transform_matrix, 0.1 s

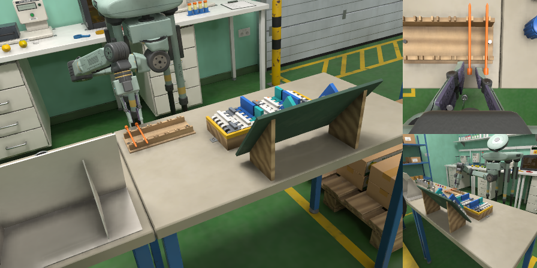R 643 -223 904, 34 0 -94, 0 -100 0, 24. Base. Camera 1792 -378 1462, -81 29 -51, 39 91 -10
matrix: 0.940 0.001 0.341 0.643 0.002 -1.000 -0.002 -0.223 0.341 0.003 -0.940 0.904; gripper: 0.024
base: 0.000 0.000 0.000

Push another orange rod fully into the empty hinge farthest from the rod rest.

matrix: 0.940 0.001 0.341 0.643 0.002 -1.000 -0.002 -0.223 0.341 0.003 -0.940 0.889
